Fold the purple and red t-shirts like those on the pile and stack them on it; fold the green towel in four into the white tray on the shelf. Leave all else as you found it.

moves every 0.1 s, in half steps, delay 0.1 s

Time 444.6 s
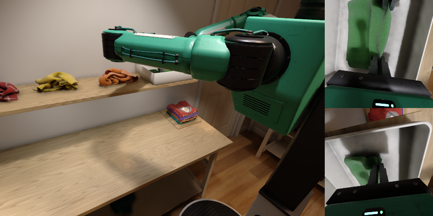C530 R534584523476596516550526417005e635499513 L504586505513592536550526417008e467527397

hold
hold
R502500500 L500500500
R502500500
hold
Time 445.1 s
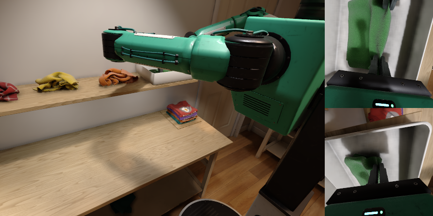C530 R534584523476596516550526417005e635499513 L504586505513592536550526417008e467527397

hold
R505500495498500500500 L504500493498500500500
R507500489497500497500 L507500489496500499500
R510500486495500497500 L507500487495500497500
R508500485497500497510 L507500487495500497507
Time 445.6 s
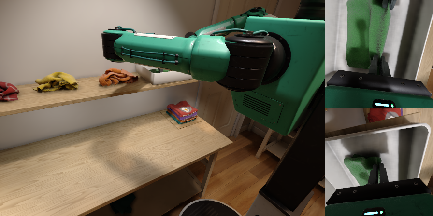C530 R535584522477596515550525417005e636499513 L505586504513593535550525417008e467527397

R507500489497500497500 L505500487
R506498491 L505498489496500499510
R506498491496500499497 L504496491496500499506
R504498491496500499508 L506496493497500497504
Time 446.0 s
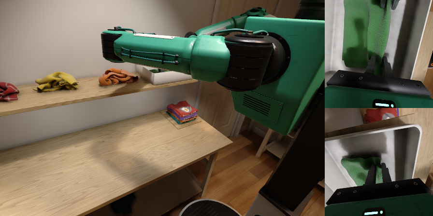C530 R536584521478597512550522416015e636499513 L505586502514593533550522416019e467527397

R504498491497500497500 L506496491497500497500
R504496491497500497509 L506498491496500499511
R504496491 L504498491496500499500
R506494493496500499500 L504496493
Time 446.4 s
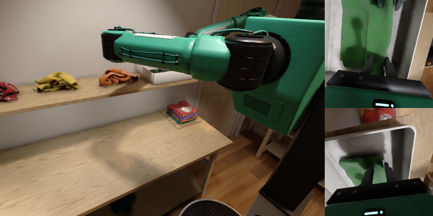C530 R537584519480597510551519416030e636499513 L506586501516594530551519416031e467527397

R506482491 L506482491497500497500
R506468491497500497500 L507466489
R506454491 L506454491
R504446491498502500503e502492499 L504448491e501472502
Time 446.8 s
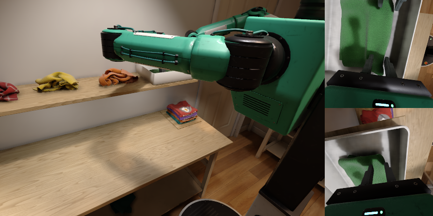C530 R538581518481598507551516416030e637498513 L507583500517594528551516415031e466526397

R504444491e504474493 L506444491
R506444493500500500500 L504442491
R506442491504500501500 L507444489
R507444487504500501500 L507444487501500502500
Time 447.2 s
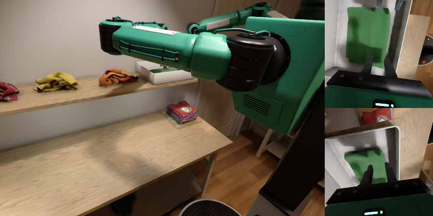C530 R538570517481598507551516415033e639492512 L508572498517594528551516415031e466520396

R510446484503500503500 L510446484503500503500
R511448480503500503500 L513448481505500503500
R513456481505500503500 L513454481
R511464482 L511462482504500501500e497480489
